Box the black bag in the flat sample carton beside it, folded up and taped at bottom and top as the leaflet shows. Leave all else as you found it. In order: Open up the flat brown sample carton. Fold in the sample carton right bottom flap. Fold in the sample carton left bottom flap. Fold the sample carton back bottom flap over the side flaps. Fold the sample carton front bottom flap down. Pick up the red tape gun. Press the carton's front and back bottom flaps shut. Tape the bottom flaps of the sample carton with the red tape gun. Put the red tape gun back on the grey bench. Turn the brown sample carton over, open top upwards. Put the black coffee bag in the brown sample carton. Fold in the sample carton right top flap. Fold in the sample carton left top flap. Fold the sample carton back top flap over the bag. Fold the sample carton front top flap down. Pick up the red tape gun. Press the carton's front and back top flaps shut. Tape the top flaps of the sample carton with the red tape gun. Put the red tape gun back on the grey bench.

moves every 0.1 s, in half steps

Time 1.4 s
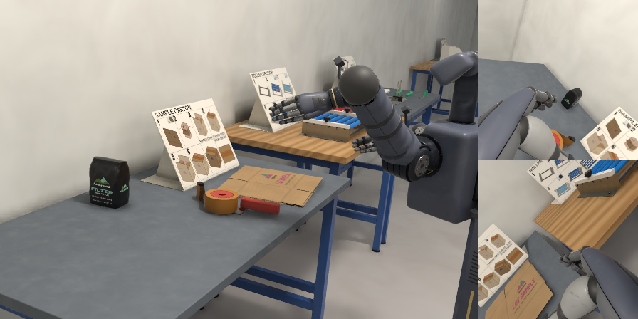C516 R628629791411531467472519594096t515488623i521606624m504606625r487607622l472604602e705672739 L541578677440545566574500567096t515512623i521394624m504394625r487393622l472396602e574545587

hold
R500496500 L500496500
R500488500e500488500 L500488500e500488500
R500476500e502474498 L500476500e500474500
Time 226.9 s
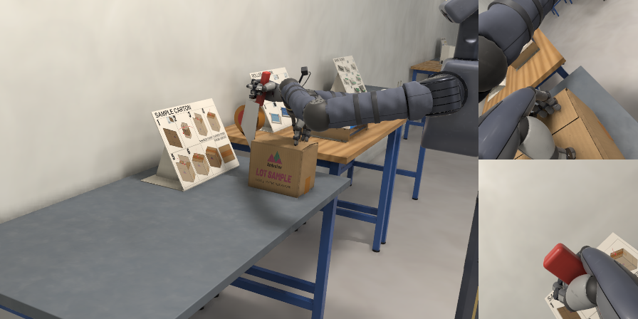C516 R513575766413497450451484586000t514548619i520536576m505535576r491530573l475551594e642588791 L563619752500600500450500413065t515492625i521413625m504411625r487410622l472409608e563578655

R500500498499502494500 Lt500497500i500501500
Lt500499500i500500501
Lt500501500m500501500
R504500499 Li500499500
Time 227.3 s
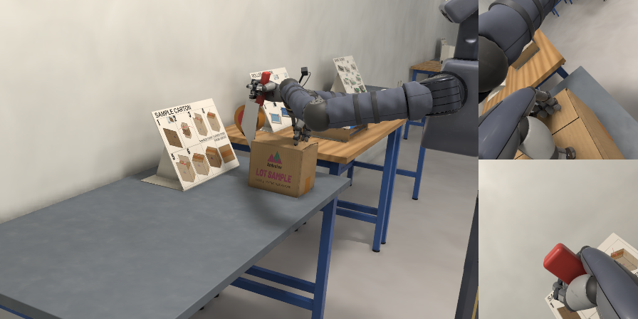C516 R513575765413497450451484586000t514548619i520536576m505535576r491530573l475551594e642588791 L563619752500600501450500413064t515492624i521413626m504412625r487410622l472409608e563578655

R513500493 Lt500502500m500499500
R516500490
hold
R503500495 Lt500502500i500498500
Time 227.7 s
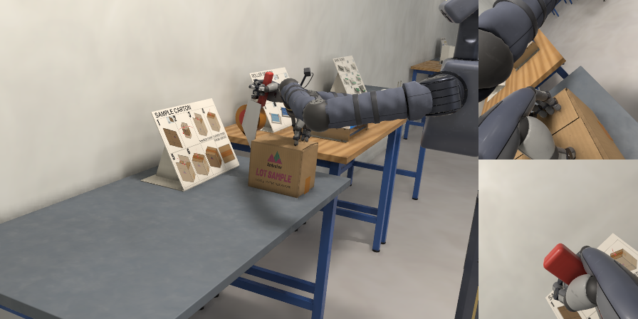C516 R516575764413497450451482586000t514547619i520536575m505535576r491530573l475551595e643589792 L563619752500600500450500413065t515492624i521413625m504412625r487410622l472409608e563578655

hold
R502500498
R498494500494502489500 Lt500503500
R491480504493502485500
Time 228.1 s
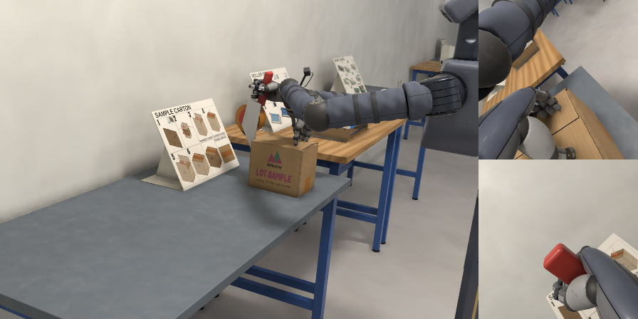C516 R515574764414497450451483586000t514547619i520536575m505535576r491530573l475551595e643588792 L563619752500600500450500413065t515492624i521413625m504412625r487410622l472409608e563578655

R489468506493504485500
R495462503493504487500
R502462500496502491500
R509462494499502494500
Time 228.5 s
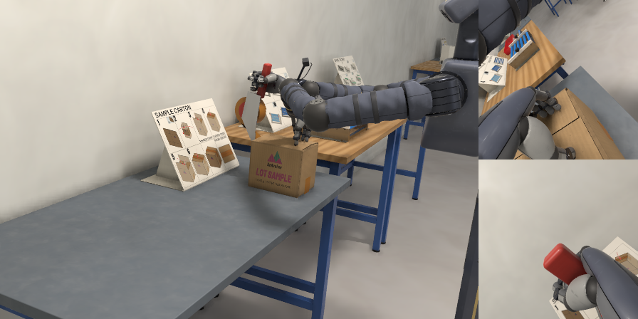C516 R514567765414498450451485586000t514547619i520536575m505535576r491530573l475551595e642582794 L563619752500600500450500414065t515492624i521413625m504411625r487410622l472409608e563578655

R516462490500504498500
R524468487500504498500
R525474484500502498500
R525484484
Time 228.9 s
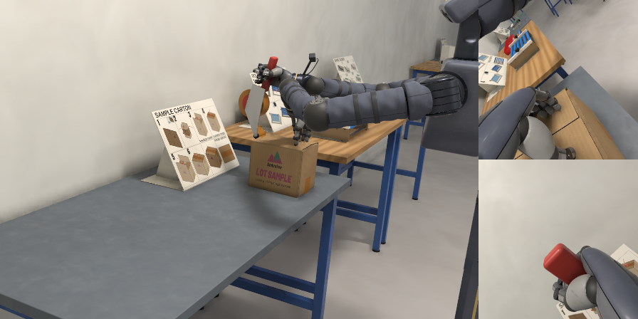C516 R519560762413495450452480585000t514547619i520536575m505535576r491530573l475552595e643581796 L563619752500600500450500414065t515492624i521413625m504411625r487410622l472409608e563578655

R531492481496502493500
R547496471497502495500
R560504465497502497500e525502521 Lt499503500
R560506466500502498500e524508517 Li500499500m500500501
